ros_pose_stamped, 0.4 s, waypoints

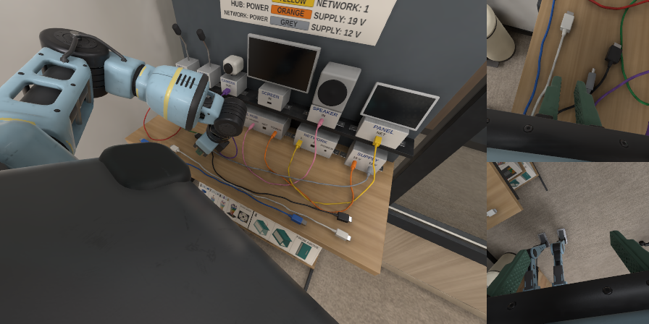R 433 -276 306, 0 0 -100, 0 -100 0, 110. L 398 459 49, -15 56 -82, 97 25 0, 19. Base. Head 44 50. Camera 175 54 511, 46 45 -77, 70 -71 0
right_pose: {position: {x: 0.4330, y: -0.2758, z: 0.3064}, orientation: {x: -1.000, y: 0.000, z: 0.000, w: 0.000}}
right_gripper: {position: 0.1100}
left_pose: {position: {x: 0.3981, y: 0.4591, z: 0.0491}, orientation: {x: -0.582, y: -0.755, z: -0.185, w: 0.239}}
left_gripper: {position: 0.0194}
base: {forward: 0.0000, left: 0.0000, turn_left: 0.000}
head: {pan: 0.774, tilt: 0.873}

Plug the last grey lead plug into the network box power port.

right_pose: {position: {x: 0.4330, y: -0.2758, z: 0.3065}, orientation: {x: -1.000, y: 0.000, z: 0.000, w: 0.000}}
left_pose: {position: {x: 0.4207, y: 0.4773, z: 0.0553}, orientation: {x: -0.585, y: -0.753, z: -0.186, w: 0.237}}
base: {forward: -0.0002, left: 0.0000, turn_left: 0.000}
head: {pan: 0.772, tilt: 0.873}
